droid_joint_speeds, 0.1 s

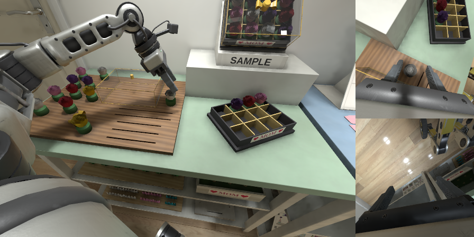R joints 132 105 -104 141 -75 114 -139, 221 -360 93, 0 0 -100, 0 100 0, 110. L joints 79 71 -64 103 -79 78 -21, 473 292 106, 30 -40 -87, -79 -61 1, 60. Torso joints 226. Base. Head 32 42. Camera 111 44 345, 62 39 -68, 53 -85 0

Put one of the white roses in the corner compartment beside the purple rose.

[0.00, 0.00, 0.00, 0.00, 0.00, 0.00, 0.00, 0.00, -0.03, 0.10, 0.02, -0.06, 0.06, 0.02, -0.15, 0.45, 0.000, 0.000, 0.000, 0.00, 0.00, 0.00]
